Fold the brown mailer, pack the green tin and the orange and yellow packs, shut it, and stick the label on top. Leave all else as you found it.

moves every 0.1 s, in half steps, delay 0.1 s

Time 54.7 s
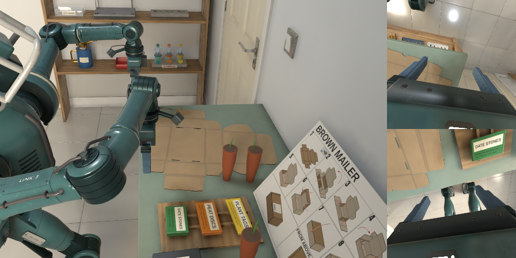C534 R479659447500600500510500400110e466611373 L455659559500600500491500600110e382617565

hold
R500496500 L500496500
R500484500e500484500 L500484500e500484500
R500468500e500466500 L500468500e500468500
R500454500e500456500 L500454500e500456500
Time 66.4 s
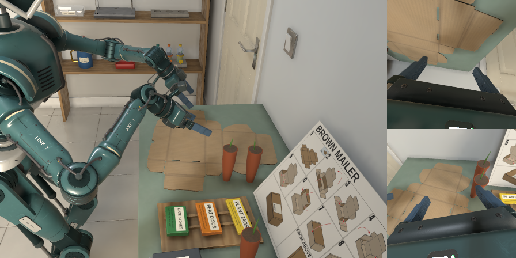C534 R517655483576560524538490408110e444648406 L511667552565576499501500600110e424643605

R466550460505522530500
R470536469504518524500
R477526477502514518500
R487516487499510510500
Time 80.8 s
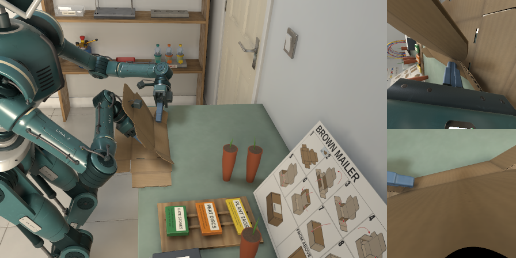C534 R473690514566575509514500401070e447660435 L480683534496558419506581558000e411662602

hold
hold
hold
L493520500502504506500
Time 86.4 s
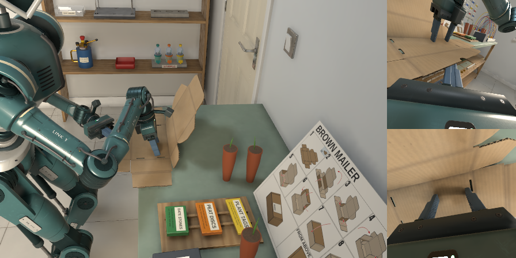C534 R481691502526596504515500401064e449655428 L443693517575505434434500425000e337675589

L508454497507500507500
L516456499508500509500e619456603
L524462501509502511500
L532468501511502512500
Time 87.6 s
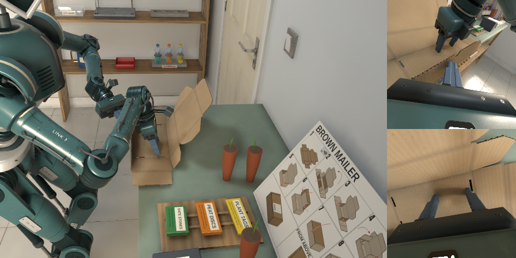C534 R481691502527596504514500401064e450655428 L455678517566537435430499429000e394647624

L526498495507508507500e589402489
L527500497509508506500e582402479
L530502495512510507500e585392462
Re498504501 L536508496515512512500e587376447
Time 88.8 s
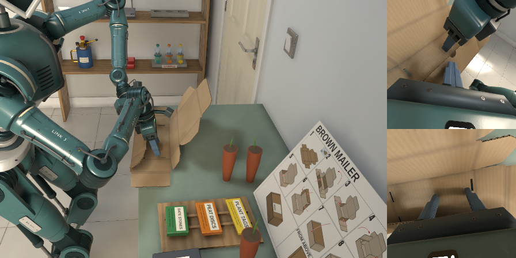C534 R481691502527596504515500401064e449655428 L467683519544565439419500441000e431594603

R499474498505504504500 L512520499504500502500
R501462490517518508500
R502460477528530513500
R503460472537540516500
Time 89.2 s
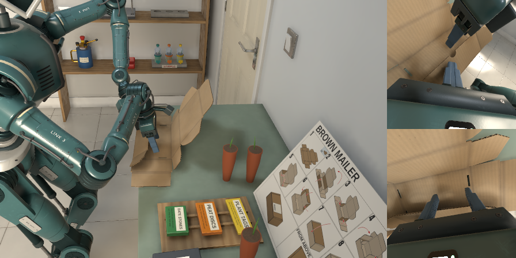C534 R481685500523597510506509401064e449654426 L468684519544566440419501441000e432592601

R502460470543548517500
R502460467545548518500
R504460466544548519500
R505460468545548521500
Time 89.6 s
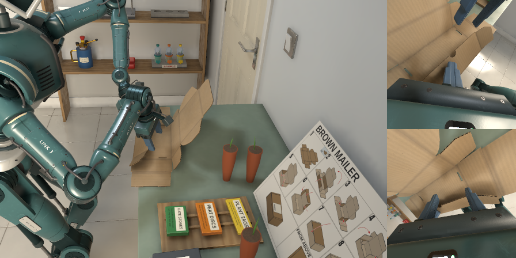C534 R481676494518593533471537412064e443657415 L468684519545566440419501441000e432592601

R507466467544546523500
R510478465542540530500
R514492464540532538500
R518506462540524546500
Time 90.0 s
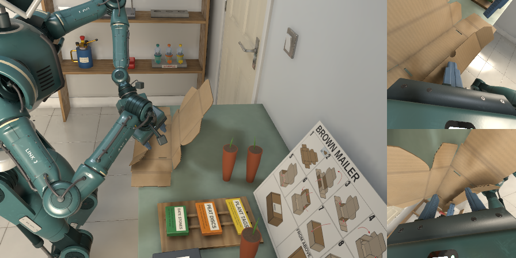C534 R482670486514582556437551442064e433661406 L468684519545566440419501441000e432592601

R521516460540520550500
R523518458539518551500
R523520458540516553500
R524518460540516553500
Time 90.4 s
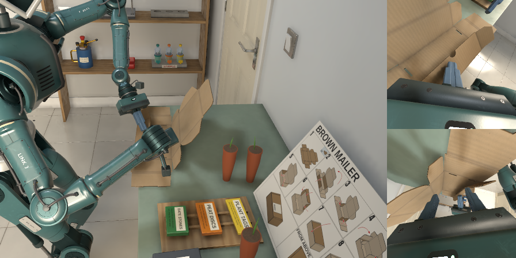C534 R487672477496564577413536466064e427664403 L468684519545566440419501441000e432592601

R526518459540516553500
R526518456540516553500
R523514463534514544500
R514508481519506526500
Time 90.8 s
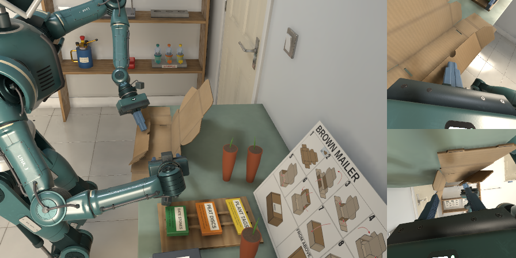C534 R492676468486535593402506483064e425667405 L468684519545566440419501441000e432592601

hold
hold
hold
hold
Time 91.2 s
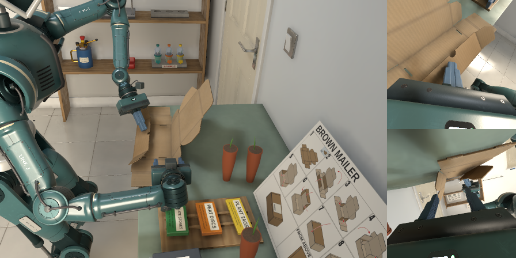C534 R493676467485529595401500485064e426667407 L468684519545566440419501441000e432592601

hold
hold
hold
R503502501
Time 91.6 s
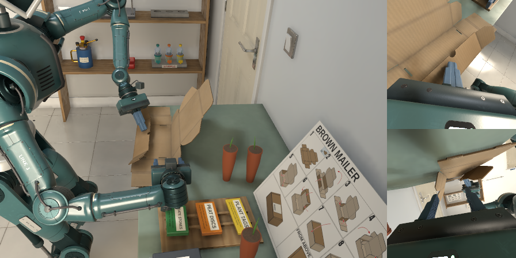C534 R493676467485529595401500485064e426667407 L468684519545566440419501441000e432592601

hold
R503502501
hold
hold
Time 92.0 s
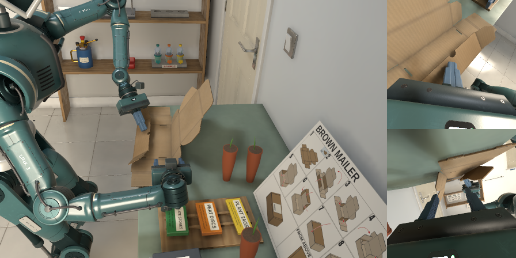C534 R493676467485529595401500485064e426667407 L468684519545566440419501441000e432592601

R554514505500518500486
R603526511500534500500
R618530518500538500500
R600528527500536500500
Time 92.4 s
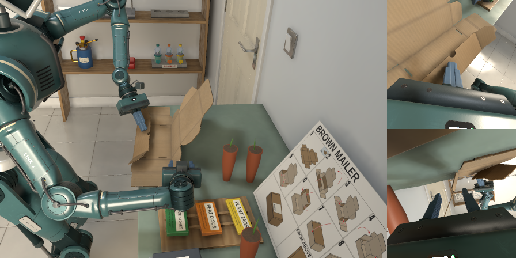C534 R506680469499529596400500499050e430667411 L468684519545566440419501441000e432592601

R564524549500530500500
R523518567500518500500
R484512552498492501500
R461508524497468499500
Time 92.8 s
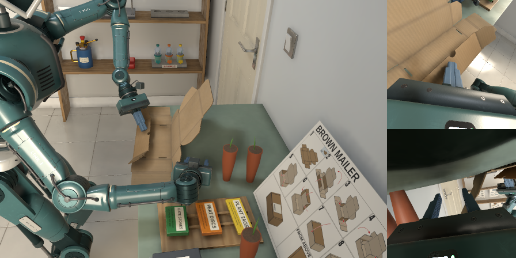C534 R516684480514529595401500515050e433669419 L468684519545566440419501441000e432592601

R448504505500466500500
R443502502500474500500
R443502512500486500500
R449502524
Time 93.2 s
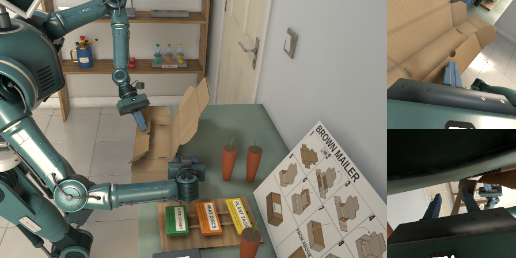C534 R505684481494529595400501494050e434668419 L468684519545566440419501441000e432592601

R462502540
R475502553
R494502559
R508502555
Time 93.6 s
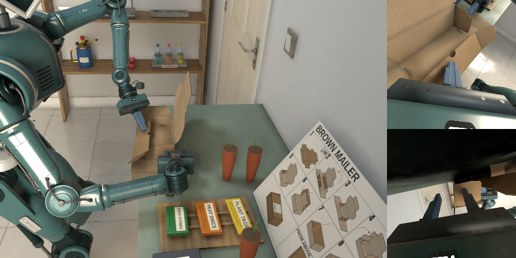C534 R497685490493529595400500493050e428673419 L468684519545566440419501441000e432592601

R509500535
hold
R503502501
hold
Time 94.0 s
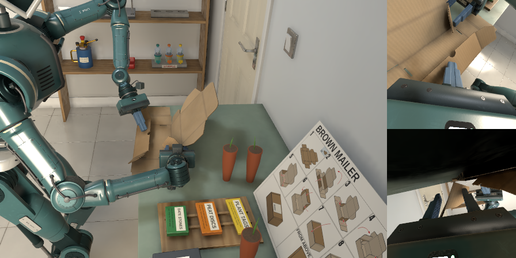C534 R498684496493529595400500493050e430673423 L468684519545566440419501441000e432593601

hold
hold
R501502502500500500460
R498502504500500500460
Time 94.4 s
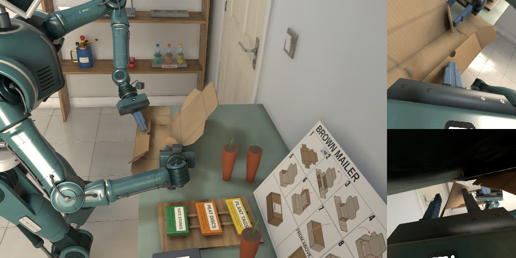C534 R498685496493529595400500493050e430673423 L468684519545566440419501441000e432593601

R496502505500500500460
R495500503500500500462
R495500503
R496502505
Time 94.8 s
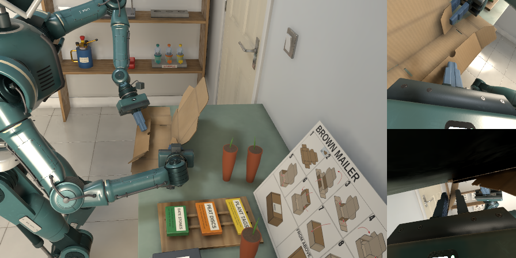C534 R497684496493529595400500493016e429674423 L468684519545566440419501441000e432593601

R498502504500502500500
R501502502
R499502503
R498502504
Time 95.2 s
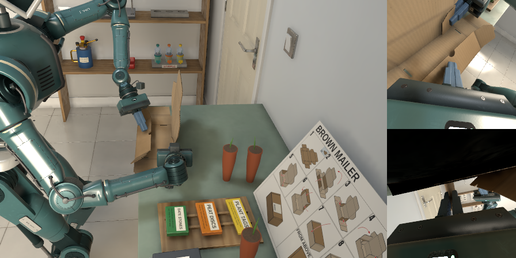C534 R496684497492529595400500491006e428674422 L469684519545566440419501441000e432593601

R497502507
R496500508
R494500509
R493500512
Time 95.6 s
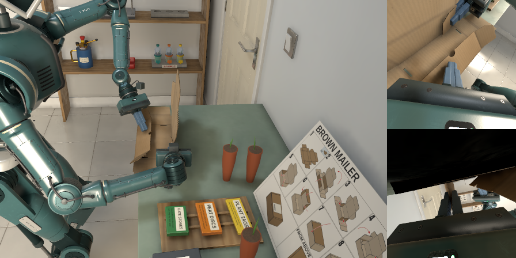C534 R495684497492530595400500492006e428674422 L469684519545566440419501441000e432593601

hold
hold
hold
L497494492488506496500
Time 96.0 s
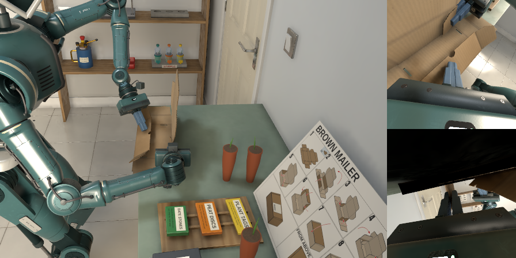C534 R494685497492529595400500492006e427675422 L469684520545567441420501441000e432592601

L496476493474508486500
L483470497470498479500
L465472497470488477500
L451482494471486478500
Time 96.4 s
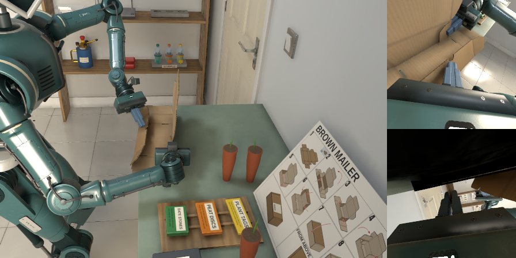C534 R494684498494529595400500493005e427675422 L466680520552550431420500440000e424603613

L447492497475488481500
L446500498480492484500e443590533
L448504501488498489500e442568532
L450510519503518498500
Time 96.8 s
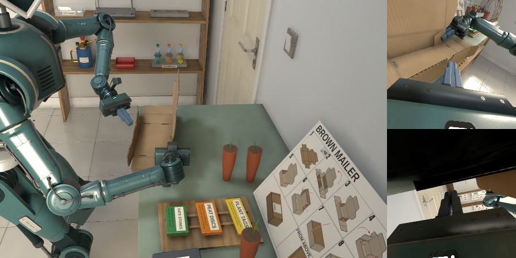C534 R494684498493529595400500493005e426675422 L455678519563532429425500434000e413622622

L453512534519542507500
L456514546529556512500
L456516553536562514500
L455516559538564518500
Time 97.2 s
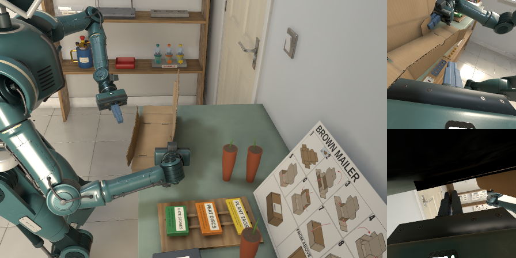C534 R494684498493529595400500493005e426675422 L445681527538545419409504459000e399618630

L457516562537560516500e472484509
L473510542524540511500
hold
hold
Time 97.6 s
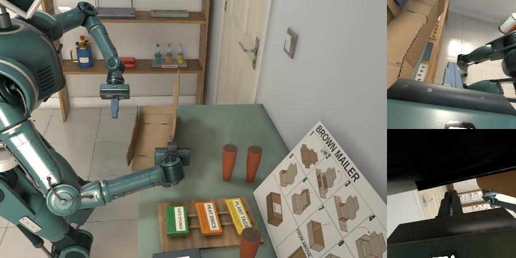C534 R494684498493529595400500493006e426675422 L437683537506564423400500493000e393614632

hold
hold
L515510541500502500540
L532520577500504500540
